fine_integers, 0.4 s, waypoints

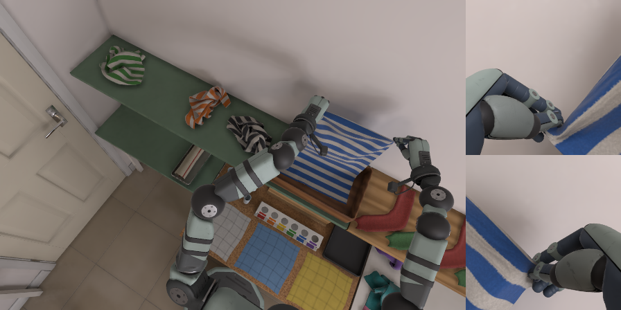R 730 -119 747, 58 38 -72, 65 31 70, 0, tips 14 43 104, 20 48 107, 4 34 102, -11 38 102. L 714 129 749, 69 -7 -72, -73 -2 -69, 0, tips 16 -39 104, 18 -45 106, 3 -37 105, -10 -38 102. Base. Camera 130 148 1431, 39 17 -91, 52 -85 6
72958,-11900,74748,13614,22641,9698,0,1396,4314,10357,1962,4787,10710,367,3367,10189,-1058,3844,10238,71407,12881,74872,-17916,18061,-7864,0,1639,-3860,10450,1831,-4516,10640,307,-3682,10495,-1042,-3815,10214,0,0,0

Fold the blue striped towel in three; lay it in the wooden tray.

72604,-11929,71895,14219,23723,8268,0,1687,7031,8779,1498,2205,9503,415,3098,9950,-1059,3860,10243,70918,12870,72021,-18919,18964,-6734,0,1726,-6791,8781,1582,-2335,9657,448,-2917,9971,-1045,-3825,10219,-2,19,1
